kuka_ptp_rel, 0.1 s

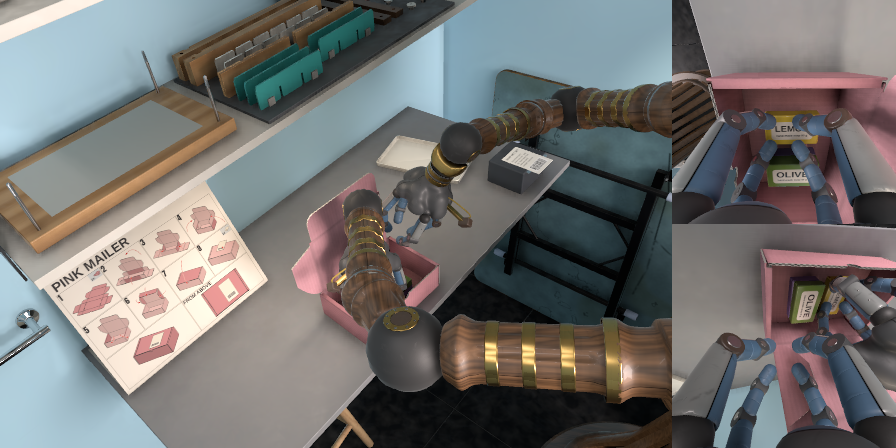R joints 64 62 -89 129 43 -93 38, 653 -246 1045, 47 1 -88, 83 32 45, 38, tips 0 -30 179, 30 -1 179, 2 28 179, -30 0 179. L joints 8 82 -102 79 85 -76 -93, 692 -105 942, 0 0 -100, 96 27 0, 40, tips 0 30 179, 30 1 179, 0 -29 179, -30 0 179. Torso joints 416. Base. Camera 426 672 1940, 29 -68 -67, -95 -28 -13

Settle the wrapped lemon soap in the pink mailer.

R: PTP_REL {A1 -0.89, A2 0.16, A3 0.66, A4 -1.62, A5 0.23, A6 0.52, A7 -0.66}
R: GRIP(41.8)
L: GRIP(47.9)
L: SET_index({index_x 1.0, index_y -0.5, index_z 1.0})
L: SET_middle({middle_x 0.4, middle_y -1.1, middle_z 0.2})
